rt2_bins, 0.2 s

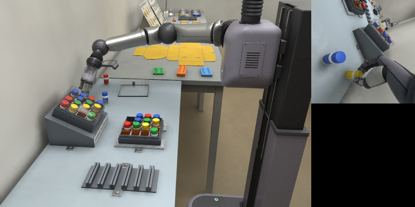R 660 -67 53, 34 0 -94, 0 100 0, 17, tips 12 24 105, 20 54 106, 5 54 106, -9 34 55. Base. Camera 264 992 533, 9 -90 -43, -100 -10 0

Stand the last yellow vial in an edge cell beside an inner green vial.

0 128 128 128 128 128 128 249 128 129 128 128 127 128 128 127 127 128 128 127 128 128 128
